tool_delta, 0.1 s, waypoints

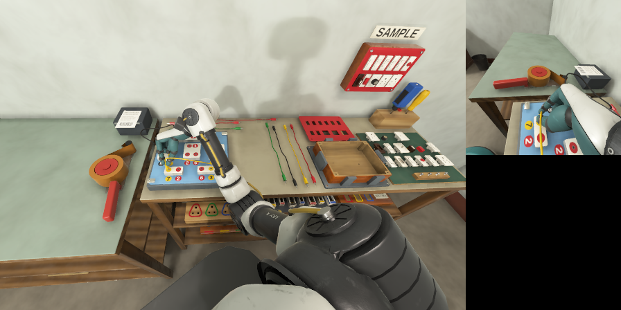R -201 483 366, -18 87 -45, -93 -1 35, 0, tips 15 39 125, 16 55 126, 7 44 66, -10 42 59, -21 41 53. Base. Head -38 46. Camera 578, 4 77 64, 100 -5 0

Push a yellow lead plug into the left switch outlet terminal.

R495499508500499500500t501510498i501491497m500501499r500501499l500500501 B500500500 E501500
